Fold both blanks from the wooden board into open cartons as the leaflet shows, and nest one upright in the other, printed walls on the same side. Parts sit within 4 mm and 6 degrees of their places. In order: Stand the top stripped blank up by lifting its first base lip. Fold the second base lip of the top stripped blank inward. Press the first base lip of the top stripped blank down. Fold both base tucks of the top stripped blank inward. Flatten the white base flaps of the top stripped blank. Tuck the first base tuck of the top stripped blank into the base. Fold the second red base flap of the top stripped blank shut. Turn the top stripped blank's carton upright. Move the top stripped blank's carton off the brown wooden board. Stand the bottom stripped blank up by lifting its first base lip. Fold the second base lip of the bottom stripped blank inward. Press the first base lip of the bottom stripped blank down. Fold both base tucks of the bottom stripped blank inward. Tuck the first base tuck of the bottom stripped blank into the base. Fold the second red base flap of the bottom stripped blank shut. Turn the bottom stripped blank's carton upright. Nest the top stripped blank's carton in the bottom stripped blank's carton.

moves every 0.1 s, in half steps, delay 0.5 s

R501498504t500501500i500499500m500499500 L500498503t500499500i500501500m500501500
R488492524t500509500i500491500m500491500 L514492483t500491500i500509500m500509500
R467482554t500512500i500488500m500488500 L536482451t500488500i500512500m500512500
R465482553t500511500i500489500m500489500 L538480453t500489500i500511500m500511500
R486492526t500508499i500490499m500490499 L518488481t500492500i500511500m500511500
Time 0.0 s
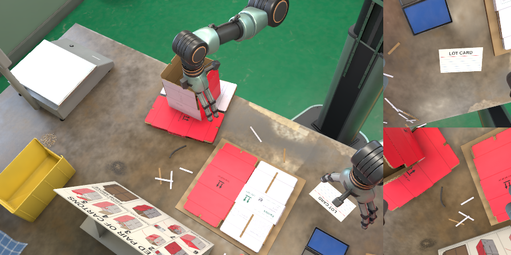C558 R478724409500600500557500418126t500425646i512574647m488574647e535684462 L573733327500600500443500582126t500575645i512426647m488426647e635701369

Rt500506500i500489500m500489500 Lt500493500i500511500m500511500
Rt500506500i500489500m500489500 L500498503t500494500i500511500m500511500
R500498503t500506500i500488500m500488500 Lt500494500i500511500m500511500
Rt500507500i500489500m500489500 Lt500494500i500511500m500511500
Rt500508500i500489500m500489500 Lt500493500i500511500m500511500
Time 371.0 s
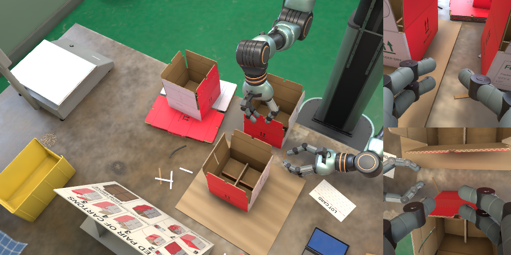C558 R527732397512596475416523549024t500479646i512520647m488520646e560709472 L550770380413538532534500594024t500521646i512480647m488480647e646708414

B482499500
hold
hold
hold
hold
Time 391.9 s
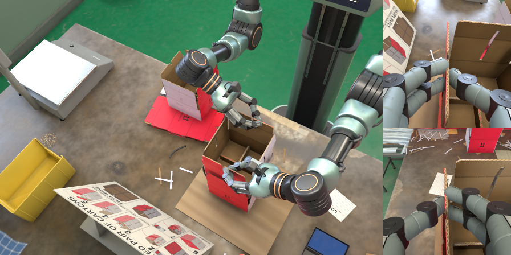C558 R519712379571552452446496416000t500493645i512505647m488506646e518713468 L499712343431553549554493584000t500507644i512494646m488494646e587685378

R501506502 L501508502
R501504502
hold
hold
R501496502500500500500
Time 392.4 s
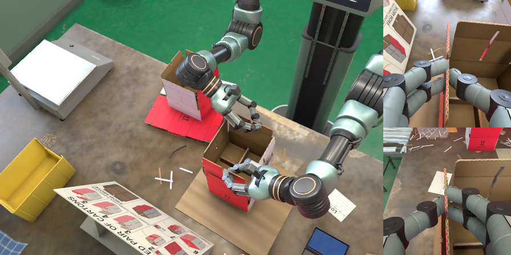C558 R518715379571552452446496416000t500493645i512505647m488506646e518714468 L499715342431553549554493584000t500507644i512494646m488494646e587684378

hold
R501500502 L502500503502500499500
R501502502502500499500 L502502503
hold
L502500503
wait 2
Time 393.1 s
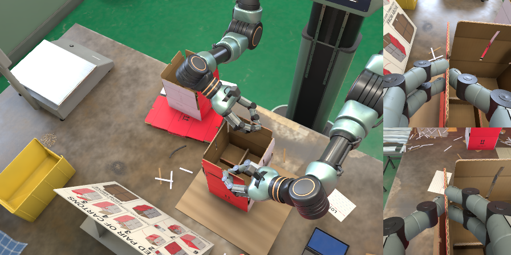C558 R518716378571552452446496416000t500493645i512505647m488506646e518714469 L499716342431553549554493584000t500507644i512494646m488494646e587684378

hold
Rt500517491i500485492m500489495 Lt500485492i500513494m500513494
Rt500499500i500499500m500499500 Lt500501500i500501500m500501500
Rt500499500i500501500m500501500 Lt500501500i500499500m500499500
Rt500498500i500503500m500503500 Lt500502500i500497500m500497500
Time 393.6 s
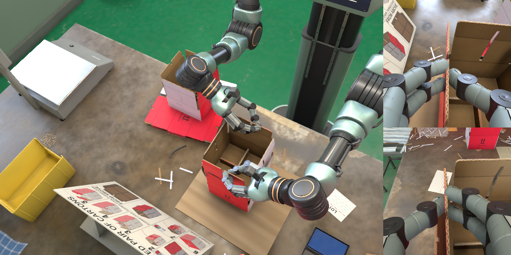C558 R518716378571552452446497416000t500493645i512505647m488506646e518714469 L499717342431553549554492584000t500507644i512494646m488494646e587684378

Rt500498499i500504499m500504499 Lt500502499i500496499m500496499
Rt500493500i500510500m500508500 Lt500508500i500491500m500491500
Rt500486500i500515500m500513501 Lt500514500i500487500m500487500
Rt500488500m500512501 Lt500512501i500488501
Rt500493500
Ri500503500
hold
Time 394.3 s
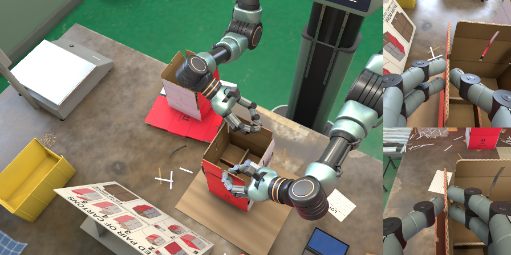C558 R518716378571552452446497416003t500489645i512509647m488509646e518714468 L499717342431553549554492584002t500510645i512491646m488491646e587684378

hold
hold
hold
R501500502 L507480500
R501502502 L513462494m500499500
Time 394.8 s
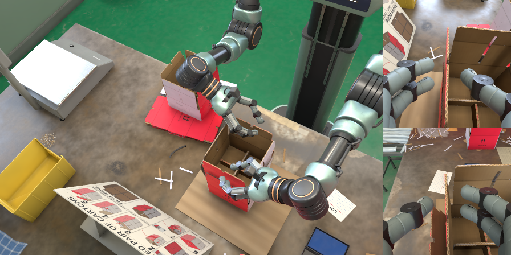C558 R518716378571552452446497416030t500476645i512523647m488523647e518714468 L499717342431553549554492584029t500524645i512477646m488478646e587683378

R502504503 L526450485
R502504503 L541450478
R501504502 L558472483
R501504502 L572502493501500502500
L572522501501500504500
L563532502
L548546507498502504500
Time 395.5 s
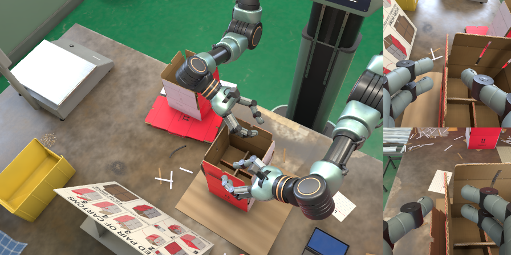C558 R518717378571552452446497416030t500476645i512523647m488523647e518714469 L502711340431553549554492584030t500524645i512477646m488477646e589684377

L537560512499502506500
L527564516499500506500
L522564519498498504500
L524568522497500502500
L524570525
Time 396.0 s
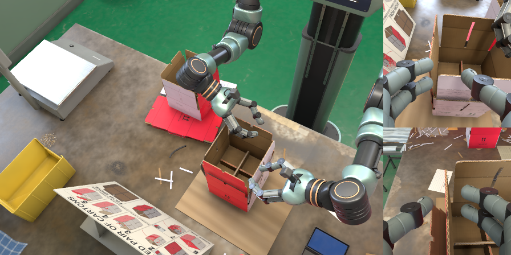C558 R518718378571552452446497416030t500476645i512523647m488523647e518714469 L519712337430552549554494584030t500524645i512477647m488477646e601692377

L519568526498500501500
R501498502 L515568526
L510566527497500499500
L508562526
L500536519
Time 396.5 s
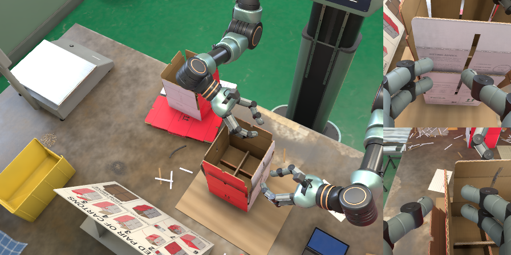C558 R518718378571552452446497416030t500476645i512523647m488523647e518714469 L527730341428550548554497584030t500524645i512477647m488477646e609701383

L492510513
L488498510
L488498510
L488498510
L489496509
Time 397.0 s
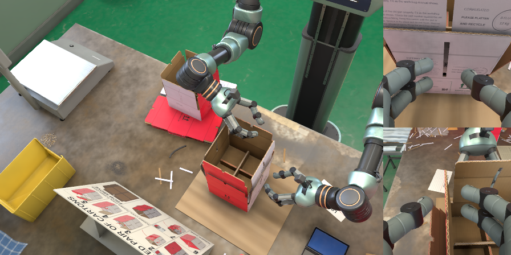C558 R518718378571552452446497416030t500476645i512523647m488523647e518714469 L530749348428551547554499584030t500524645i512477647m488477646e612706389

hold
L499498506
hold
hold
hold
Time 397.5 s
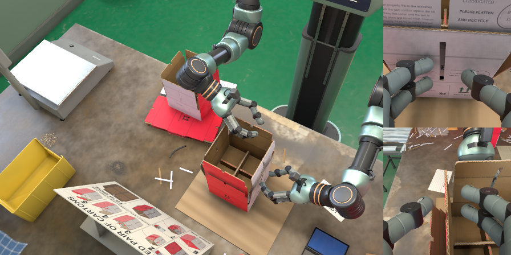C558 R518718378571552452446497416030t500476645i512523647m488523647e518714469 L527750350428551547554499584030t500524645i512477646m488477646e610706390

L511498498
L518492488
R501500504498500501500 L514464470
L502436456
L489420454
R501500504 L483416459
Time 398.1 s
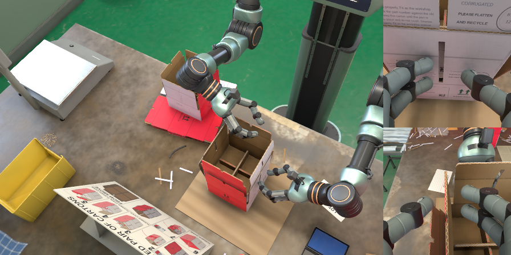C558 R518718378571552452446497416030t500476645i512523647m488523647e518714469 L527750351428551547554499584030t500524645i512477647m488477646e609706391

R501500504498500501500 L481414467502502499500
L477412477501502497500
R502498503 L471410485
L464416493499500498500
L450422504
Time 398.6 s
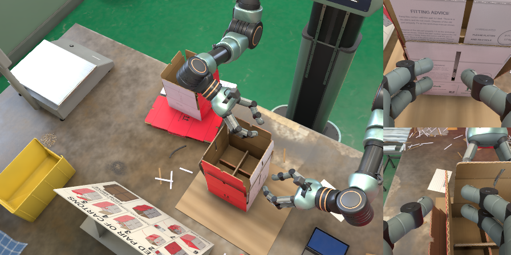C558 R518718379571552452446497416030t500476645i512523647m488523647e518714469 L528739342428551547554499584030t500524645i512477647m488477646e609702384

L437430517499498498500
L432452531
L430470539499500498500
L449498531
L476524518
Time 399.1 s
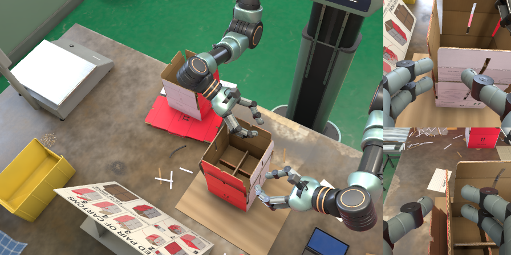C558 R518718379571552452446496416030t500476645i512523647m488523647e519714470 L520716335429552548555498584030t500524645i512477647m488477646e602692376

L489538512
L492540510
L494542509
L496538508
L499524506
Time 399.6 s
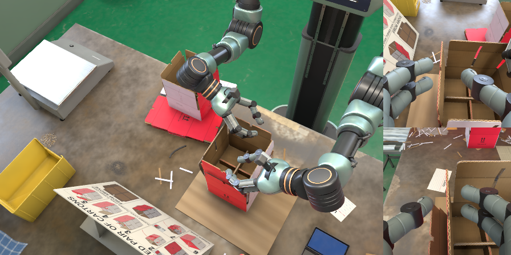C558 R518718379571552452446496416030t500476645i512523647m488523647e519714470 L503705342430554547555497584030t500524645i512477647m488477646e590687379

hold
L501498502
hold
hold
R498500501t500504500i500495500m500496500 L498500501t500496500i500504500m500503500
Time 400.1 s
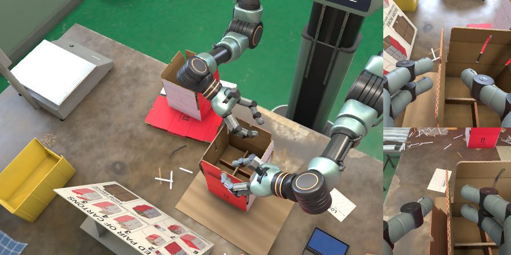C558 R518718379571552452446496416030t500476645i512523647m488523647e519714470 L500717344430553547555497584030t500524645i512477647m488477646e589688381

R497502502m500495500 L494500499t500495500i500505500m500504500
R497500502t500504500i500494500m500495500 Lt500495500i500505500
Rt500504500i500494500m500495500 Lt500495500i500505500m500504500
Rt500504500i500494500m500495500 L502498503t500495500i500505500m500504500
Rt500504500i500494500m500495500 Lt500495500i500505500m500504500
Rt500504500i500494500m500495500 Lt500495500i500505500m500504500
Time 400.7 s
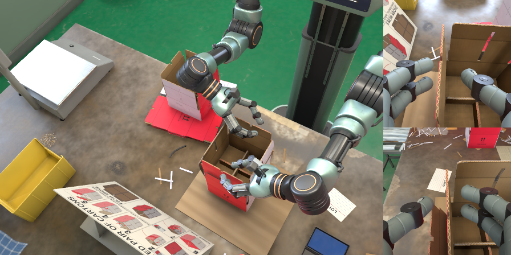C558 R518718379571552452446496416028t500477645i512522647m488522647e518714470 L500718344430554547555498584029t500523645i512478647m488477646e588688381

Rt500504500i500494500m500495500 Lt500495500i500505500m500504500
Rt500504500i500494500m500495500 Lt500495500i500505500m500504500
Rt500504501i500494500m500495500 Lt500495500i500505500m500504500
Rt500504501m500495500 Lt500495500i500505500m500504500
Rt500505500m500495500 Lt500496500i500505500m500504500
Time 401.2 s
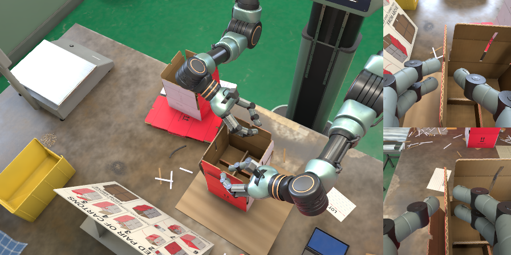C558 R517719379571552452446496416014t500484645i512513647m488514647e518714470 L499718344430554547555497584014t500515645i512485647m488483646e588687380

Rt500507497i500494497m500495498 Lt500501500i500500499m500504501
Rt500519489i500483491m500486492 Li500500499m500504500
R501496502t500529481i500475485m500478487 L502496503m500502500
R501492502t500530479i500474484m500477486 L502492503t500485493i500512496m500508496
R501490502t500530479i500473484m500476486 L502490503t500473485i500521490m500517491
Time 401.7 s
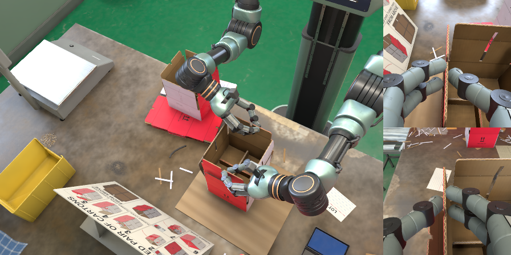C558 R517719379571552452446496416001t500489646i512506648m488507647e518714470 L499718344430554547555497584001t500508646i512491647m488489646e588687380

R502488503 L502488503t500466477i500527485m500524486
R504490502t500530480 L501488502t500468478
hold
R501496502
hold
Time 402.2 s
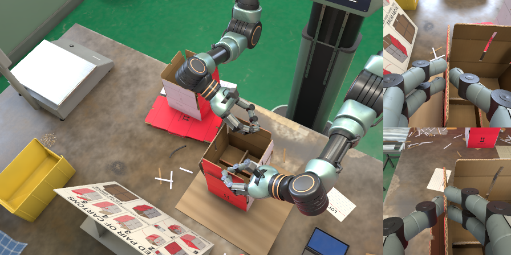C558 R517718379571552452446496416000t500492645i512505646m488505646e518714470 L499718344430554547554497584000t500508646i512493646m488492647e588687380

hold
Rt500519489i500483491m500485492 Lt500480489i500517492m500515493
Rt500503499i500497499m500497499 Lt500496499i500503499m500503499
Rt500499500i500501500m500501500 Lt500501500i500499500m500499500
Rt500498500i500503500m500503500 Lt500502500i500498500m500498500
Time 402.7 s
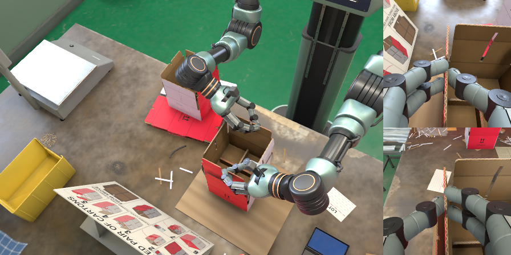C558 R517717379571552452446496416000t500492645i512505646m488505646e518714470 L499716343430553547554497584000t500506645i512493646m488493646e588687380

Rt500497500i500503500m500503500 L502498503t500503499i500497499m500497499
Rt500495500i500508500m500507500 Lt500506499i500494499m500494499
Rt500486500i500516500m500515500 Lt500515500i500486500m500486500
Rt500489500i500514500 Lm500488501
hold
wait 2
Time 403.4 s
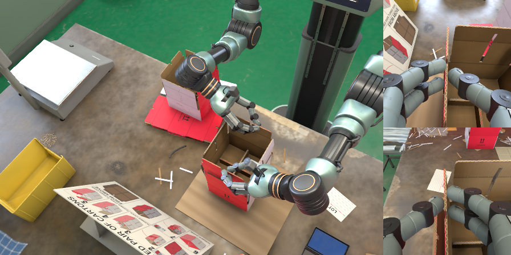C558 R517717379571552452446496416004t500488645i512508647m488508646e518714470 L499716343430554547554498584003t500510645i512490646m488490646e588687380

hold
hold
hold
R501504502496500498500t500505500i500494500m500496501 L504506502502500503500t500495500i500505500m500505500
R498510501493500497500 L504514502504498507500
Rt500505500i500494500m500496500 L504510502503498505500t500495500i500505500m500505500
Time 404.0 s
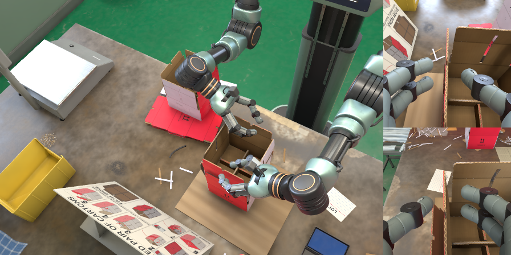C558 R517717379571552452446496416030t500476645i512523647m488523646e518714470 L499716344430554547555497584030t500524646i512477647m488477647e588687380

Rt500505500i500494500m500494500 Lt500495500i500505500m500505500
Rt500505500i500494500m500494500 Lt500495500i500505500m500505500
Rt500505500i500494500m500495500 Lt500495500i500505500m500505500
Rt500505500i500494500m500494500 Lt500495500i500505500m500505500
Rt500505500i500494500m500494500 Lt500495500i500505500m500505500
Rt500505500i500494500m500494500 Lt500495500i500505500m500506500
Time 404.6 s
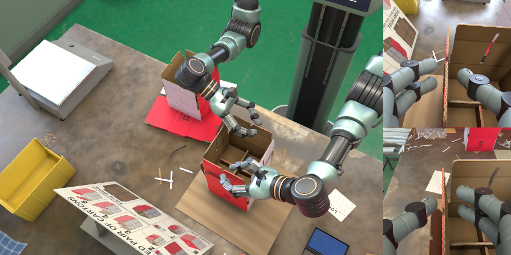C558 R517718379571549450446494416020t500481645i512517647m488519647e517714471 L499718344428550548554497584020t500519646i512482647m488482647e589687380

Rt500505500i500494499m500494499 Lt500495500i500505500m500506500
Rt500501500i500498499m500497499 Lt500495500i500505500m500506500
Rt500512494i500490495m500491496 Lt500499499i500501499m500502499
Rt500523486i500480490m500483491 Lt500487493i500509495m500510494
Rt500531478i500474484m500476486 Lt500476485i500518490m500520489
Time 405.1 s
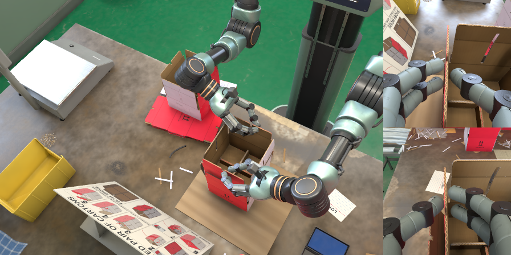C558 R517718379571549450446494416004t500489645i512509647m488510647e517714471 L499718344428550548554497584005t500511646i512489647m488489647e589688380

Rt500530480i500475485m500477487 Lt500469478i500524486m500525485
Ri500474485 Lt500470479
R501490502e496490498 L502488503t500471480i500523487e499484496
R501474502e496474498 L502472503e499470496
R502462503e496462498 L502460503e499456496
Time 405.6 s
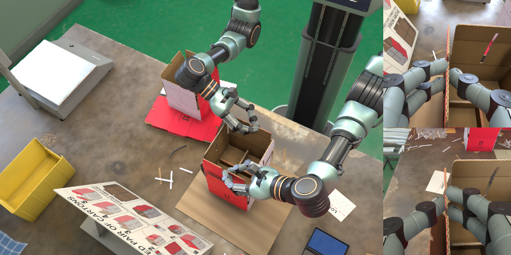C558 R517718379571549450446494416000t500492645i512506646m488506646e517714471 L499718343428550548554497584000t500508645i512493646m488493646e589688380

R502460503e498458497 L502460503e499454496
R502470503e498468497 L502470503e498462494
R501484502
hold
L503496501
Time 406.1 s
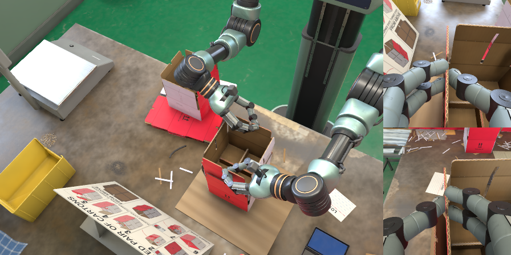C558 R517714379571549450446494416000t500493644i512506646m488505645e517712471 L499714343428550548554497584000t500507644i512493645m488494646e589685380

hold
hold
R502464503 L503464505
R502430503 L502432503
R501418502 L502418503
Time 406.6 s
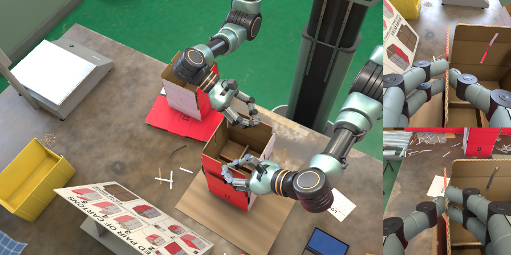C558 R517710379571549450446494416000t500493644i512506646m488505645e517706471 L499710343428550548554497584000t500507644i512493645m488494646e589679380

R496422505 L497422507
R476446518 L476446518
R453478534502498499500 L453476534501500502500
R439492542503498501500 L438494543502500503500
R434498546502500503500 L434498546503502505500
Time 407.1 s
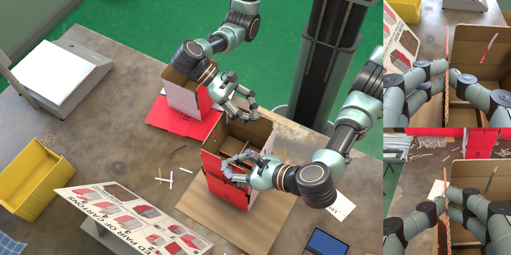C558 R517700379571549450445494416000t500493644i512506646m488505645e516705469 L499700343428550547554498584000t500507644i512493645m488494646e589679380

R438498543501500504500 L439498545503502505500
R439498542502500503500 L440498544502500503500
R443498540502500503500 L444498539502498503500
R443500540 L443498540
R444508539 L445508541
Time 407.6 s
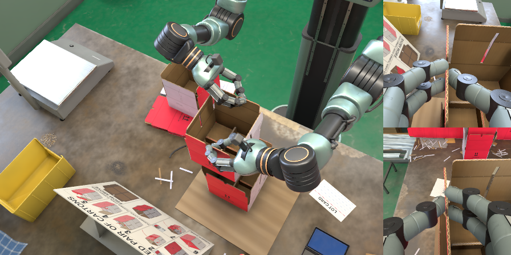C558 R506691386571551451446495416000t500493644i512506646m488505645e503702471 L488691350427549548554497584000t500507644i512493645m488494646e582676382

R451518535 L452518536
R472534523 L474532522
R496542508 L496538508
R506526498501500502500 L508526497
R508508497
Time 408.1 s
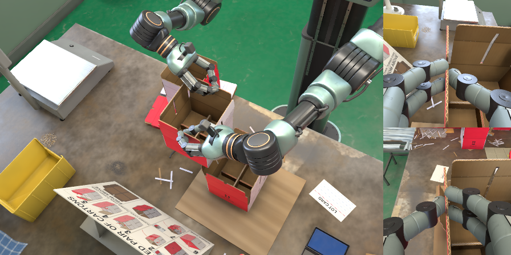C558 R489691397569553452446494416000t500493644i512506646m488505645e485697485 L471692361426546549554497584000t500507644i512493645m488494646e573670387

hold
hold
hold
hold
L508496504
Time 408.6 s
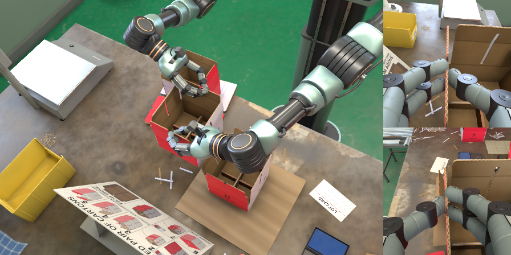C558 R483699400569554452446495416000t500493644i512506646m488505645e482695492 L465700365426546549554497584000t500507644i512493645m488494646e570664387

hold
hold
hold
hold
R511498495500498500500 L515496497
